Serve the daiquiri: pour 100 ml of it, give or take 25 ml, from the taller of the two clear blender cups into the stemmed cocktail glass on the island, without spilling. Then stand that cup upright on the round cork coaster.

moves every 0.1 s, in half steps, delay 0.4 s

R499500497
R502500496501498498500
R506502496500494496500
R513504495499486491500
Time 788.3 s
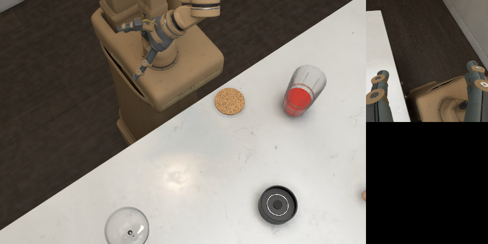C565 R465688384424564494473477593106t500437622i510562623m490562623e477662429

R520508493501478487500
R527510492501472483500
R531512489501470478500
R533516488501468478500
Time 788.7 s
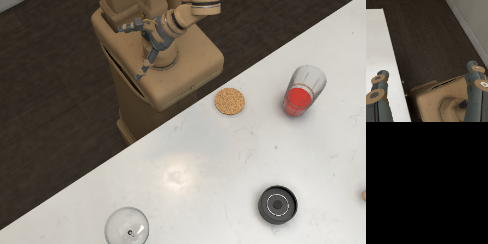C565 R467688384426567490467478592106t500437622i510562623m490562623e476662430

R533518488501468478500
R535518489501468477500
R536520487501468477500
R538522488501468478500
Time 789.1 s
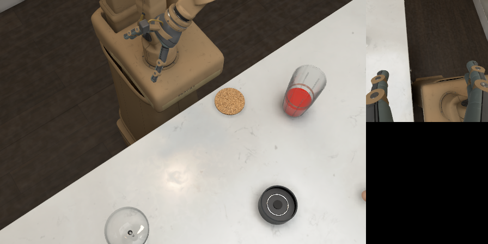C565 R474691382440576475445484582106t500437622i510562623m490562623e472663433

R540524489501468478500
R542526488501468478500
R547528487502468479500
R549528488503468477500
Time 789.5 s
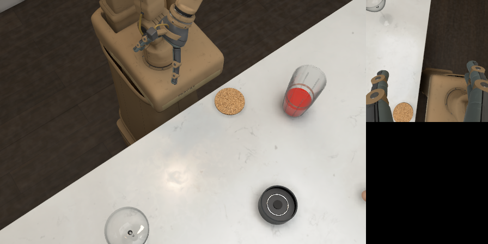C565 R481695380458584464427493568106t500436622i510562623m490562623e470663436

R551528492501468477500
R553528494501466478500
R556528496500466480500
R558528497500466480500
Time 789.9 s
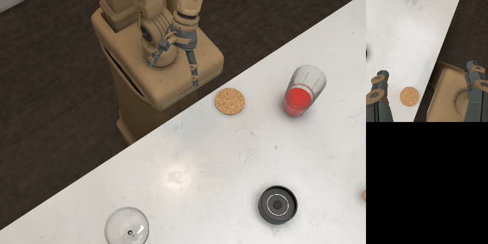C565 R492701378481589458413504549106t500436622i510563623m490563623e467664439

R561526500498466480500
R562524503499466478500
R565522506499466478500
R568522509496468479500
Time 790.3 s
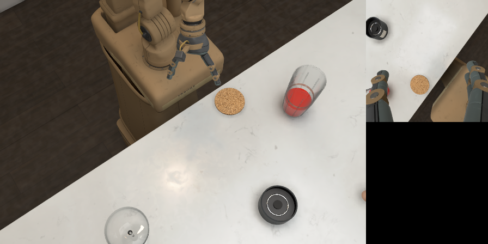C565 R505707378505590456405518526106t500436622i510563623m490563623e466665441

R569520512494468478500
R569518516494468478500
R572516520492468477500
R575516523491468476500
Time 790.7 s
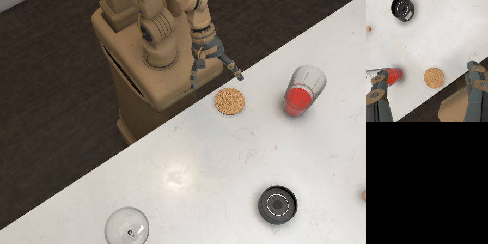C565 R519712379530586459406533502106t500436622i510563623m490563623e466665441

R577516529491468476500
R581518535489470476500
R587518541484472476500
R583524546481478479500
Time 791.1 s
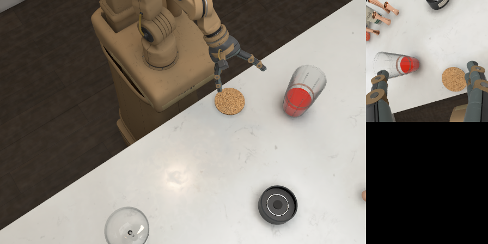C565 R538716384555576464416549476106t500436622i510563623m490563623e466664438

R576532550477484483500
R565540552473490491500
R550546552468496497500
R533548545465500505500
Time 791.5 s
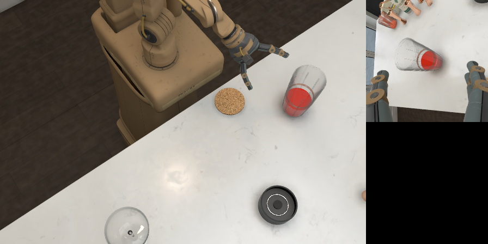C565 R556720393573561468432558455106t500436622i510563623m490563623e472663431

R520548535464502508500
R509546525464506508500
R500540520464506508500
R498534514465506507500
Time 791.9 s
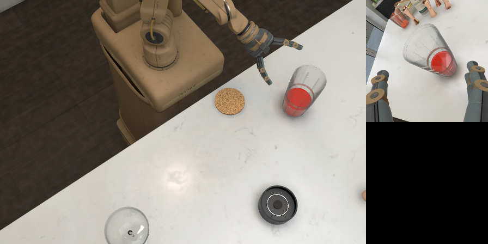C565 R568730403575551458434547441106t500436622i510563623m490563623e487663429

R497530512463508506500
R496526509464510504500
R495524507465508500500
R494524504468506499500
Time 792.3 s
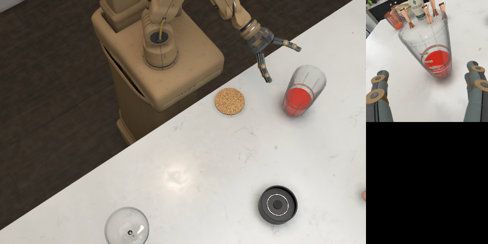C565 R569738408569541441429525434106t500436622i510563623m490563623e503669435

R496522500471506496500
R496516498479504498500
R497510497487502499500
R499504497494500499500
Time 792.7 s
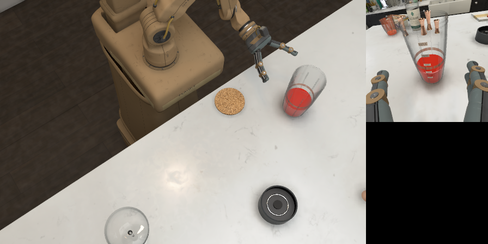C565 R568744410565524428425506435106t500436622i510563623m490563623e515679444

R499502497498500499500
hold
hold
hold
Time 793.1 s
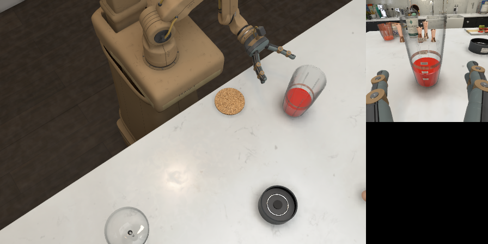C565 R567746410563514424423499436106t500436622i510563623m490563623e519686447

hold
hold
R499500493
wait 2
R502500496
R507502490
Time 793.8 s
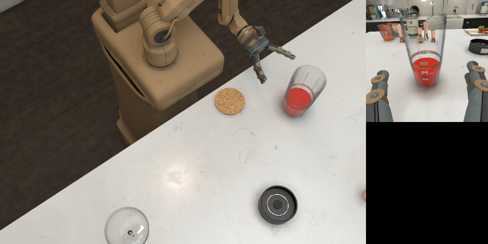C565 R567746410563514424423500436106t500436622i510563623m490563623e519686447

R515506480
R529510467
R540514456
R545514452
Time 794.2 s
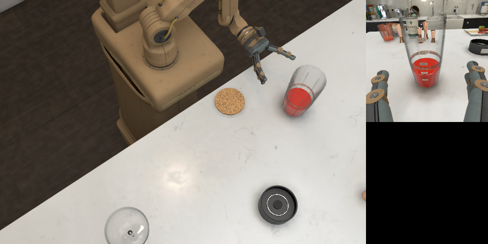C565 R568746409563514424423500436106t500436622i510563623m490563623e520686447

R543514451501500498500
R539510456
R533508460
R528506466
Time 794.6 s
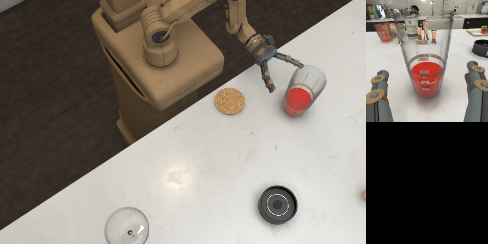C565 R575749402563514424423500436106t500436622i510563623m490563623e523689442

R522502475
R514502482
R507500488
hold
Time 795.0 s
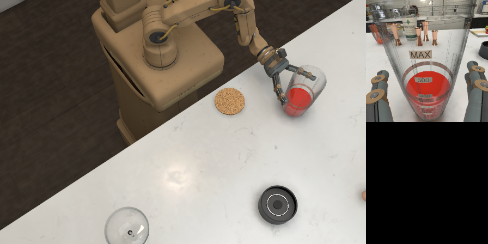C565 R584751392563514423423500437106t500436622i510563623m490563623e528694433

hold
R499500497
hold
Rt500503500i500497500m500497500
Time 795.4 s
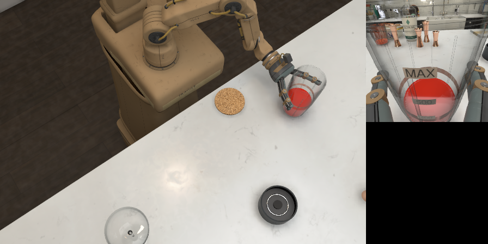C565 R586751389563514424423500436106t500437622i510563623m490563623e528694431

Rt500505500i500495500m500495500
hold
Rt500504500i500496500m500496500
Rt500504500i500496500m500496500
Ri500496500m500496500
Rt500503500i500496500m500496500
Rt500503500i500496500m500496500
Ri500496500m500496500
Rt500503500i500496500m500496500
Rt500503500i500496500m500496500
Rt500503500i500501500m500501500
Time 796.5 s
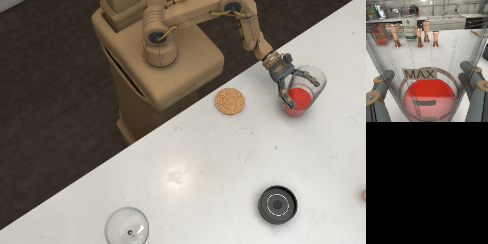C565 R586751390563514424423500436091t500446623i510552624m490552624e528695431

Rt500503500
Rt500503500
Rt500503500
Rt500505501i500496501m500496501
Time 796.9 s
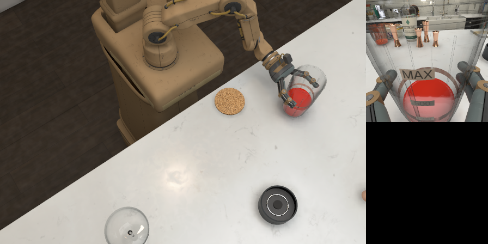C565 R586751389563514424423500436085t500449623i510550623m490549623e528695431

Rt500520500i500484501m500484501
Rt500534496i500472500m500472500
Rt500538494i500469499m500470499
R497492497t500538493m500470498
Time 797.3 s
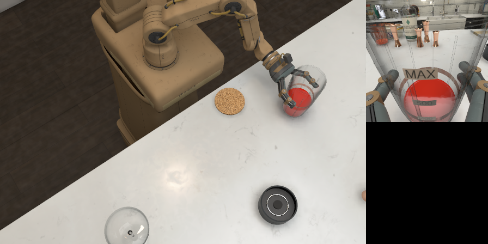C565 R586751390563514424423500436085t500452623i510551624m490551624e528695431

R497482497i500469498m500469498
R497464492
R493448486
R483432473500502500500
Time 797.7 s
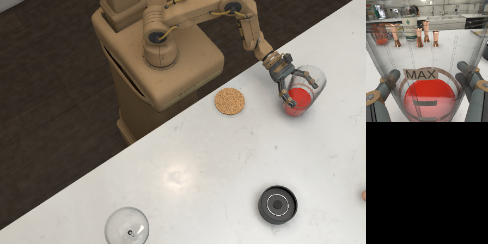C565 R586751389563514424423500436080t500454623i510549624m490549624e528694431

R475424461500504500500
R469426445500506500500
R460434435500510500500
R454442428500514500500
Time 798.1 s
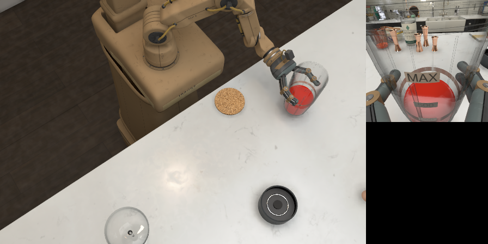C565 R584740386563514424423500436080t500454623i510549624m490549624e523685429

R451448427500514500500
R445454424500514500500
R441460425499516502500
R438466426498518504500
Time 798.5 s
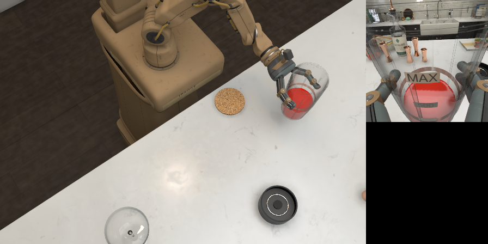C565 R578728375559515421420500440080t500454623i510549624m490549624e514677425

R436468427498518506500
R431472427499518508500
R428476430501520509500
R424480433500520511500
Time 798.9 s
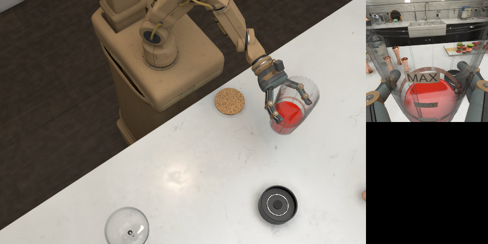C565 R564717357549516414413499450080t500454623i510549624m490549624e502669419

R422482434499520513500
R420484438499520513500
R417486439501520513500
R416490442502520516500
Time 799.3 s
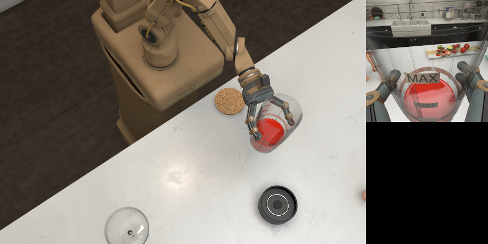C565 R550713343538518409408493461080t500454623i510549624m490549624e496667417

R412492447502518516500
R410494451502518516500
R409496454502520516500
R408500456503520519500
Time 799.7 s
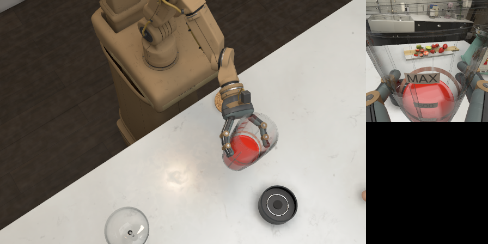C565 R530710329521522405405482475080t500454623i510549624m490549624e489666415

R404502459505520519500
R403504463505520519500
R403504467506520518500
R401508473507520518500
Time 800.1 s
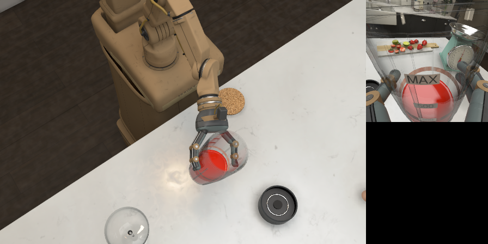C565 R510709319506526404405471487080t500454623i510549624m490549624e486666413

R402510475507518520500
R400514479507518518500
R401516482509518519500
R402518486509518519500
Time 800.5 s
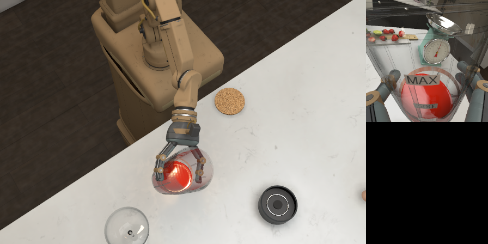C565 R489710312489530405409458498080t500454622i510549624m490549624e482666410

R400520490509518519500
R401526492511516520500
R405530494512516518500
R410534496512514518500
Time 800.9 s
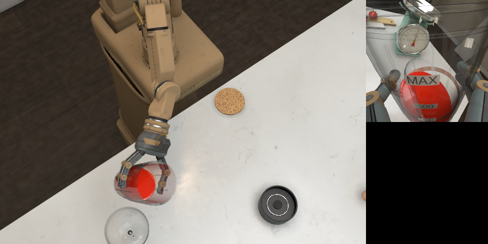C565 R470713308475532409415447504080t500454622i510549624m490548624e480667406

R418538498510512517500
R436540497509510515500
R458540497507506509500
R480532496504502506500
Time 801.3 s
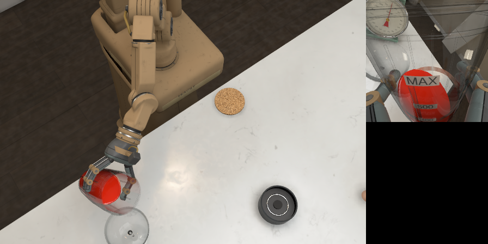C565 R446719307459535416425434509080t500454622i510549624m490548624e474671399

R495522496
R501510498
hold
R500500500502502501500
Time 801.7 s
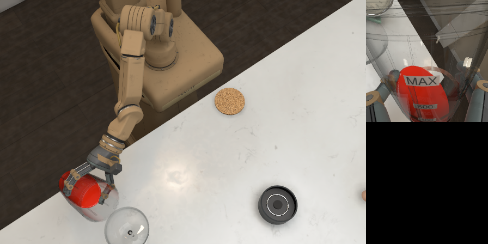C565 R436727306453536419430429509080t500454622i510549624m490548624e470674395

hold
hold
hold
hold
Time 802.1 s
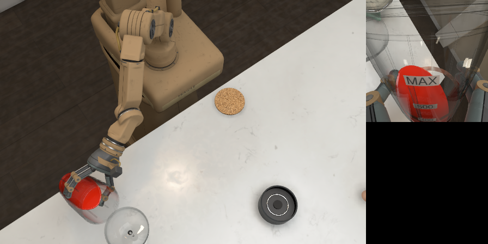C565 R436729306453536420431428509080t500454622i510549624m490548624e470676393

R502498501
R501498503
hold
hold
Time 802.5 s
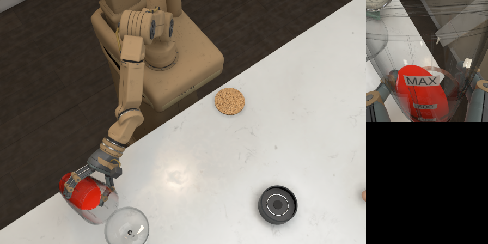C565 R436729306452536420431428509080t500454622i510549624m490548624e470676393

hold
R503498499503500503500
R505496498506500507500
R508496497510498513500
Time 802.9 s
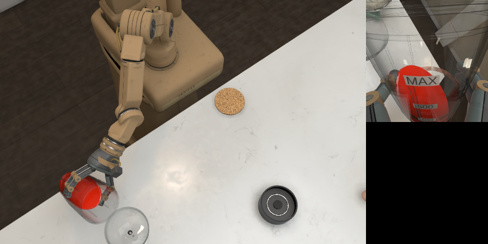C565 R436729306452536420431428509080t500454622i510549624m490548624e470676393

R509494495513498516500
R505496498514500519500
R503498499514500519500
R502498501514500519500
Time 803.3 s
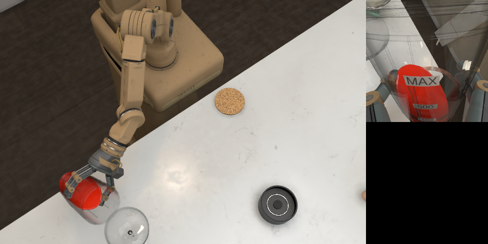C565 R437729306451537421433426507080t500454622i510549624m490548624e471676393

R500498500514500519500
R503496499514500517500
R503494499513500516500t500540492i500467497m500467497
R503492499509500515500
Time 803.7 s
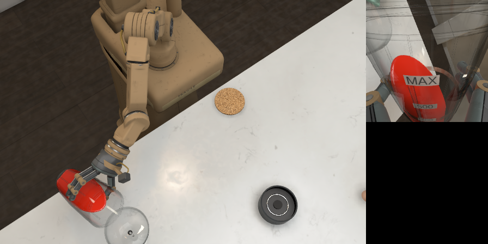C565 R437728305446537425446416498080t500453622i510549624m490548624e473676392

R503494499510500513500
R503494499509500510500
R503494499505500509500
R503494499506500507500
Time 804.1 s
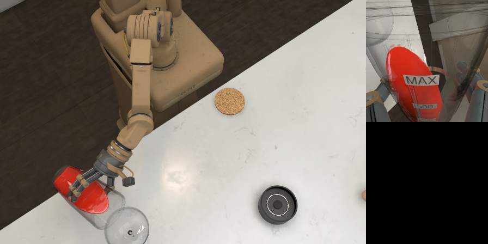C565 R437727305442537428455411490080t500453622i510548623m490548624e474677391

R501496498504500506500
R501496498502500505500
R502496501503500503500
R502496501503500503500
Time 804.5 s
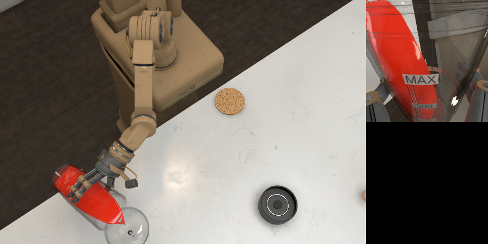C565 R438726305439537430462409485080t500453622i510548623m490548624e475678390

hold
R500498500502500501500
R500498500502500501500
hold
